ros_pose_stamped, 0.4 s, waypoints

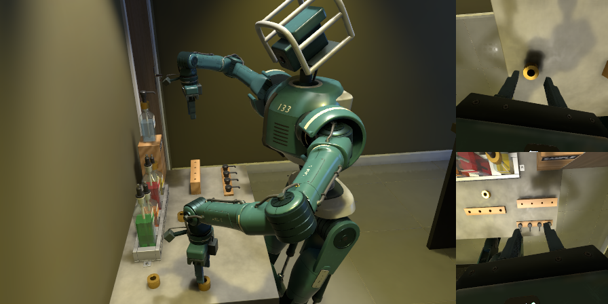R 340 -344 331, 0 0 -100, 1 -100 0, 46. L 419 219 60, 0 0 -100, -45 -89 1, 52. Base. Camera 516 990 821, -21 -87 -45, -97 25 -3
right_pose: {position: {x: 0.3403, y: -0.3438, z: 0.3305}, orientation: {x: 1.000, y: 0.004, z: -0.001, w: 0.002}}
right_gripper: {position: 0.0459}
left_pose: {position: {x: 0.4194, y: 0.2191, z: 0.0598}, orientation: {x: 0.973, y: -0.230, z: -0.001, w: 0.003}}
left_gripper: {position: 0.0519}
base: {forward: 0.0000, left: 0.0000, turn_left: 0.000}

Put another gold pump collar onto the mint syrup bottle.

right_pose: {position: {x: 0.3406, y: -0.3439, z: 0.3303}, orientation: {x: 1.000, y: 0.003, z: -0.002, w: 0.002}}
left_pose: {position: {x: 0.4199, y: 0.2204, z: 0.0180}, orientation: {x: 0.972, y: -0.234, z: -0.001, w: 0.003}}
base: {forward: -0.0001, left: -0.0001, turn_left: 0.000}
